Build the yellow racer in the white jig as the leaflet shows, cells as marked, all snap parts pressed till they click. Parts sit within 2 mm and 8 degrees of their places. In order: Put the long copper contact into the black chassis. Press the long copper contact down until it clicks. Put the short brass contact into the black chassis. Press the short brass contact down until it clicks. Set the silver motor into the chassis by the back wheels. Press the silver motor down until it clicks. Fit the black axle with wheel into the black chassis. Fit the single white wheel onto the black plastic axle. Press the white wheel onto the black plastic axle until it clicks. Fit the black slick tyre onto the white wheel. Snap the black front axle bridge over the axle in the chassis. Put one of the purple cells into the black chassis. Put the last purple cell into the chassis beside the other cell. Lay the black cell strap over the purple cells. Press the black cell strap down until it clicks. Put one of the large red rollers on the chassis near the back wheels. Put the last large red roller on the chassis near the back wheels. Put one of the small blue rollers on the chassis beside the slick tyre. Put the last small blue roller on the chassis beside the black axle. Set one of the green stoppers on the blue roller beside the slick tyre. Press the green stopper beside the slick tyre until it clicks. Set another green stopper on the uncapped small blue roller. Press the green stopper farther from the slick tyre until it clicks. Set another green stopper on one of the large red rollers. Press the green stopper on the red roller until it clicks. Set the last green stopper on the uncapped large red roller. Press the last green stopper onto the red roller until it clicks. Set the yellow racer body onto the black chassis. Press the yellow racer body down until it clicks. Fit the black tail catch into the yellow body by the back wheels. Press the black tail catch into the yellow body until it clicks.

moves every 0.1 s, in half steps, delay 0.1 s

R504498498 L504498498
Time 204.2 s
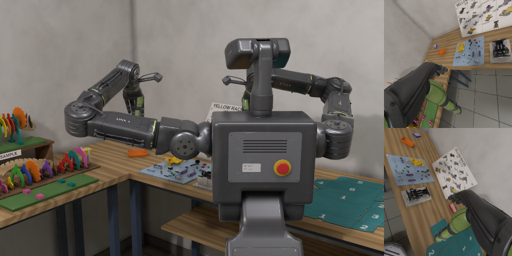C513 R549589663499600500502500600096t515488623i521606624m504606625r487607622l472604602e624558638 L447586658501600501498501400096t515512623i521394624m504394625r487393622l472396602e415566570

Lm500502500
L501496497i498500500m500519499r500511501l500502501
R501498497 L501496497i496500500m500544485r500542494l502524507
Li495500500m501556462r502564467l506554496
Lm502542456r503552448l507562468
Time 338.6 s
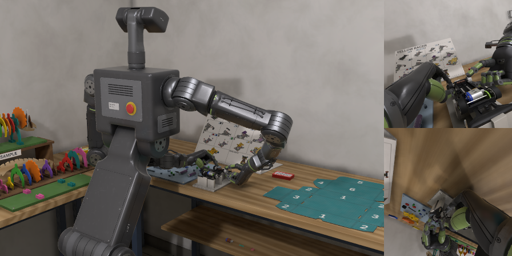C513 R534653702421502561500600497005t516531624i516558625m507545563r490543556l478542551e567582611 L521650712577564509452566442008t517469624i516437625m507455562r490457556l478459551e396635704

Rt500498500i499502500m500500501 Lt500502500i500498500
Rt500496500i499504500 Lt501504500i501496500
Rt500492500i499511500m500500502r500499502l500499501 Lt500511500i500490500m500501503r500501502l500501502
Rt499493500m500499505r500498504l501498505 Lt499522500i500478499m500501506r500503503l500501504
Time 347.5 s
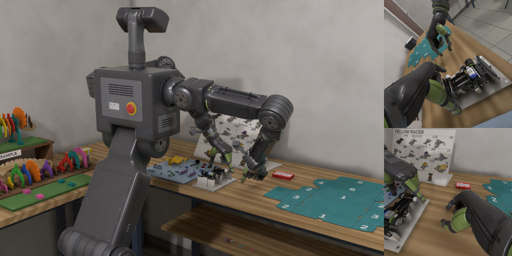C513 R552652679465580548568486572017t515524624i515569626m506543574r490540566l479539559e561565585 L526651708500600499422501563072t515513623i515394624m506456574r490460566l479461560e463546741

R484490522499500498500 L498484501t500493502i500505502
R472482546496500497500 L495472503
R464478560495502498500 L478466509497492499500t500494501
R458476567494502497500 L462466518496484500500t500496500i500506500
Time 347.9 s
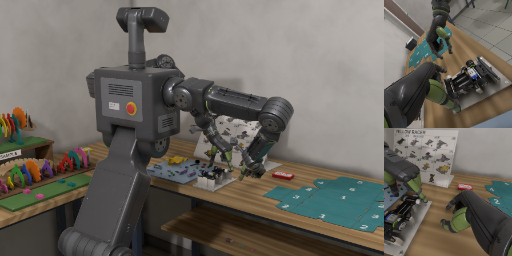C513 R550650684466581548568486572017t515524624i515569626m506543574r490540566l479539559e561567587 L526649708500600499422501563066t515508624i515398625m506456574r490460566l479461560e463543741

R455476573494500497500 L448468525494476501500i500505500
R447476584491500496500 L425476537490466503500i500505500
R441478594489502497500e516566586 L405482548489456501500i500505500
R438486601489502497500e511570607 L395486553488452502500i500506500
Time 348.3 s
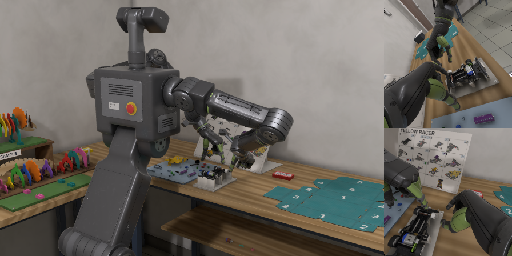C513 R541646701468584544568488572017t515524624i515569626m506543574r490540566l479539559e563578596 L515642714500600494412503547059t515504625i515404625m506456574r490460566l479461560e450538751

R438494601491500496500e501568617 L395486550488452502500t500499499i500505499
R439502600491502496500e489564625 L397486549488452502500t500497500i500505495e366516546
R441510599491502496500e478556629 L396486548488454502500t500495500i500505493
R441514599491502496500 L397486549490454503500t500496500i500504492
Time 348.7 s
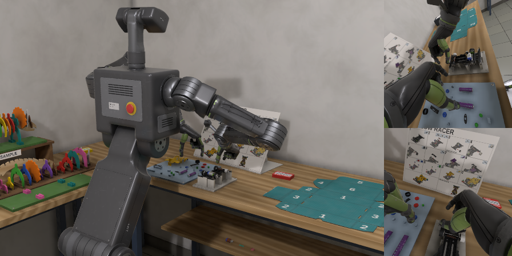C513 R527645723471588537569492572017t515524624i515569626m506543574r490540566l479539559e564593622 L493639725503599485401505511053t515502625i515412624m506456574r490460566l479461560e420543766

R440516601491502496500 L395486550488452504500t500496499i500504492e353516500
R440518601491502496500 L397488549488452502500t500496497i500504492e340528484
R441518599491502496500 L404490546489456501500t500495495i500504493e353528469
R441518599492502497500 L424490536492466502500t500495492i501504494e386524463
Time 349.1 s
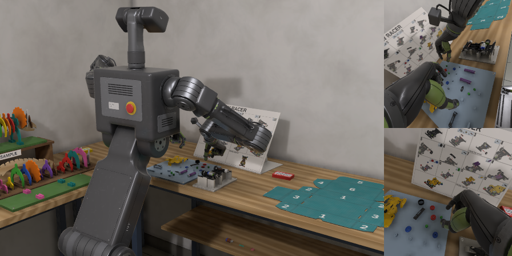C513 R515649745473591531570496572017t515524624i515569626m506543574r490540566l479539559e555602649 L471636735509597478403503475044t515496624i516418613m506456574r490460566l479461560e386547766

R447518589492502497500 L449492523495478503500t500496493i501505497e422518468
R462520565495502498500 L478496509496488502500t500495492i501505498e462510484
R478520541e465492545 Lt499495493i500505500e491506496
R492512515500500500500 L503498496501500502500t500495493i500505500
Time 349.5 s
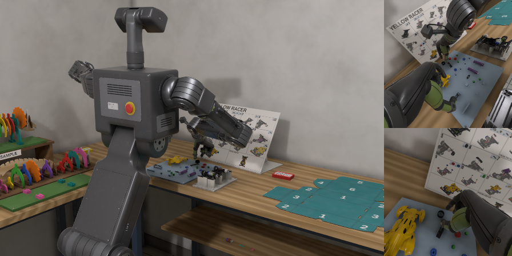C513 R503654765475594525570500571017t515524624i515569626m506543574r490540566l479539559e541604670 L459635741513596475410501457035t516490615i516424608m506456574r490460566l479461560e367552760

Lt500496494i500505500
Lt501496496i501505500
Lt501495498i501505500
Lt501495499i501505500
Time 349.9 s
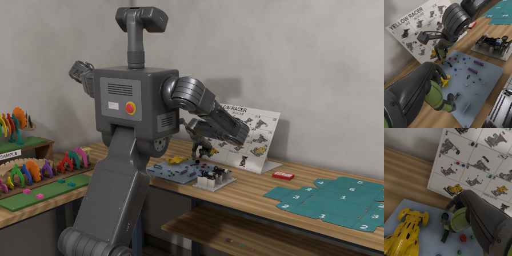C513 R502656767475594525570500571017t515524624i515569626m506543574r490540566l479539559e539603673 L460635741512596476410500457026t516484607i517430608m506456574r490460566l479461560e367552760

Lt501495500i501505500
Li500505500
Lt500496500i500505500
R503498496 L503498496t500495500i500505500
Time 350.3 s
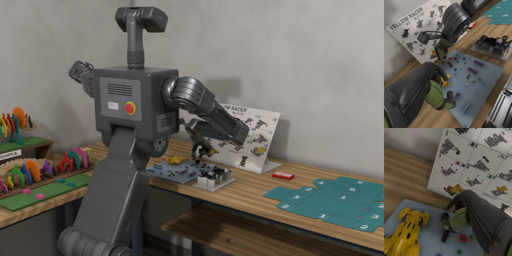C513 R502656767475594525570500571017t515524624i515569626m506543574r490540566l479539559e539603673 L459635741512596476410500457017t517478606i518436608m506456574r490460566l479461560e367552760

R504498495 L504498495t501495500i501505500
Lt501495500i501505500
Lt501495500i501505500
Lt500495500i500505500
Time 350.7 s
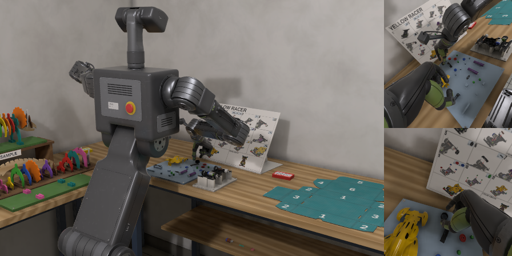C513 R503656767475594525570500571017t515524624i515569626m506543574r490540566l479539559e540603672 L460635741512596476410500457009t517473607i519442608m506457574r490460566l479461560e368552760

Lt500495500i500505500
Lt500496500i500504500
Lt500496500
Lt500496500
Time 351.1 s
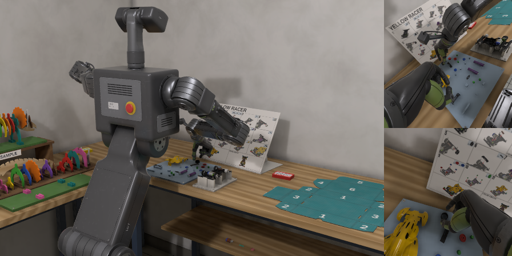C513 R503656767475594525570500571017t515524624i515569626m506543574r490540566l479539559e540603672 L460635741512596476410500457000t518467607i519447608m506457574r490460566l479461560e368552760

Lt500496500
Lt500496500
Lt500495500
Lt500495499
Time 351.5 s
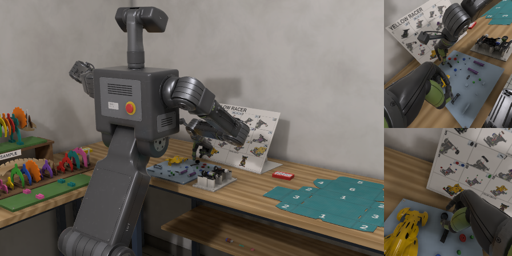C513 R503656767475594525570500571017t515524624i515569626m506543574r490540566l479539559e540603672 L460635741512596476410500457000t518462607i519448608m506457574r490460566l479461560e368552760

Lt500498498i500503498
Lt500496497i501506497m500500497r500500497l501500497
Lt501498498i501504498
Lm500500497r500500497
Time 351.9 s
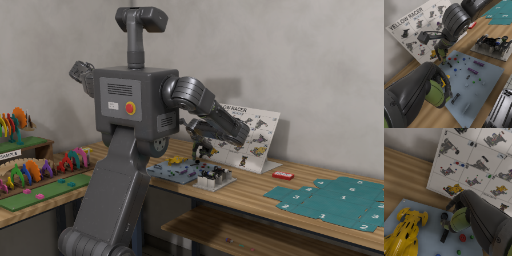C513 R503656767475594525570500571017t515524624i515569626m506543574r490540566l479539559e540603672 L460635741512596476410500457000t517460606i519449608m506457573r490460566l479461559e368552760

Lm500500497r500500497l500500498
Lt500498499l500499498
Li500502499r500499498
Lm500500499
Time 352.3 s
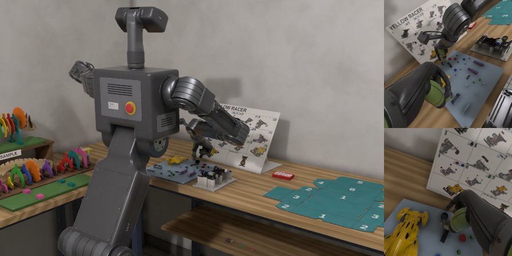C513 R503656767475594525570500571017t515524624i515569626m506543574r490540566l479539559e540603672 L460635741512596476410500457000t518460606i520449608m506456569r490460562l479461556e368552760

Li500501499
hold
hold
Lt500499499
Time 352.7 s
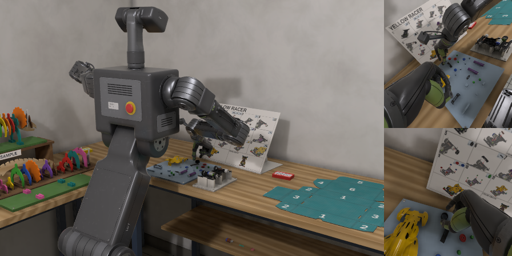C513 R503656767475594525570500571017t515524624i515569626m506543574r490540566l479539559e540603672 L460635741512596476410500457000t517460606i519449608m506456568r490459561l479460555e368552760

hold
hold
hold
R501498497
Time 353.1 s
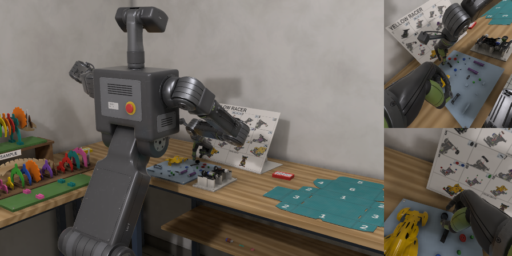C513 R503656767475594525570500571017t515524624i515569626m506543574r490540566l479539559e540603672 L460635741512596476410500457000t517461606i519449608m506456568r490459561l479460555e368552760

R501500497500502500500
R501502497
R499504498
R501506497 Lt500498499
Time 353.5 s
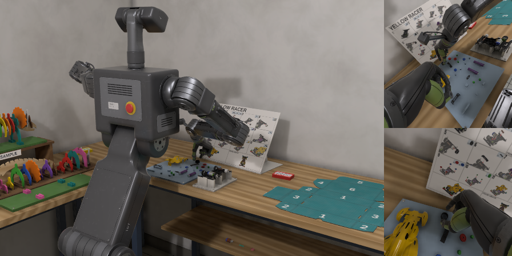C513 R503656767476594525571500570017t515524624i515569626m506543574r490540566l479539559e539603673 L460635741512596476410500457000t517461606i519449608m506456568r490459561l479460555e368552760

R501506497
R501506497
R498506496
R501506497
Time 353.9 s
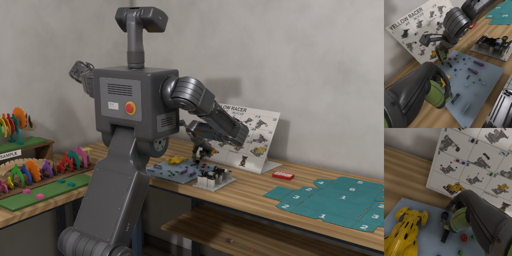C513 R503658767476594525571500570017t515524624i515569626m506543574r490540566l479539559e539604672 L460635741512596476410500457000t517461606i519449608m506456568r490459561l479460555e368552760

R501504497
R501502497
R501502497
R501502497
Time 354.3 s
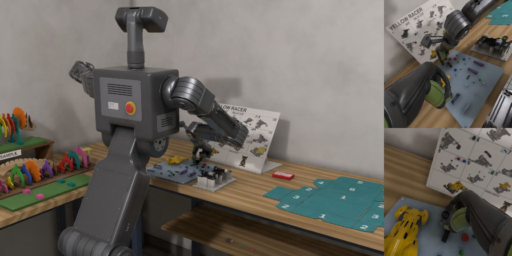C513 R503659767476594525571500570017t515524624i515569626m506543574r490540566l479539559e538605672 L460635741512596476410500457000t517461606i519449608m506456568r490459561l479460555e368552760

R501502497
R501504497t500499500
R501498497
hold
